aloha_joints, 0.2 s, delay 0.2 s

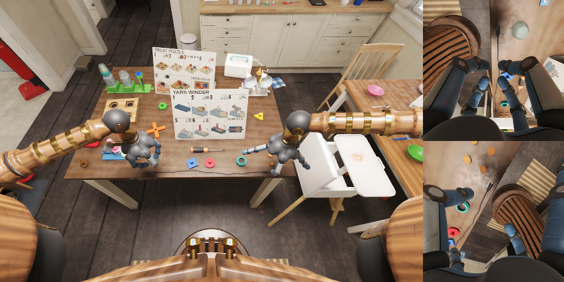R joints 63 88 -123 126 67 -65 -97, 484 -292 174, -1 0 -100, -97 26 1, 94, tips 0 -64 179, 142 0 161, 0 50 179, -145 0 158. L joints 76 67 -110 127 -116 84 100, 482 278 188, 0 -11 -99, 71 70 -8, 32, tips 0 26 179, 25 0 179, 0 -26 179, -26 0 179. Torso joints 587. Base. Head 0 57. Camera 106 0 937, 54 0 -84, 0 -100 0
[1.334, 1.176, -1.922, 2.220, -2.027, 1.458, 1.742, 0.17, 0.000, 0.026, 0.179, 0.025, 0.000, 0.179, 0.000, -0.026, 0.179, -0.026, 0.000, 0.179, 1.104, 1.530, -2.146, 2.204, 1.176, -1.141, -1.685, 0.48, 0.000, -0.064, 0.179, 0.142, 0.000, 0.161, 0.000, 0.050, 0.179, -0.145, 0.000, 0.158, 0.587, 0.000, 0.000, 0.000, 0.001, 0.999]

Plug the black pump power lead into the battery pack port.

[1.364, 1.126, -1.999, 2.125, -2.076, 1.360, 1.664, 0.17, 0.000, 0.026, 0.179, 0.026, 0.000, 0.179, 0.000, -0.026, 0.179, -0.026, 0.000, 0.179, 1.072, 1.468, -2.242, 2.107, 1.088, -1.064, -1.849, 0.29, 0.000, -0.044, 0.176, 0.145, 0.000, 0.158, 0.000, 0.030, 0.163, -0.146, 0.000, 0.158, 0.587, 0.000, 0.000, 0.000, -0.002, 0.999]
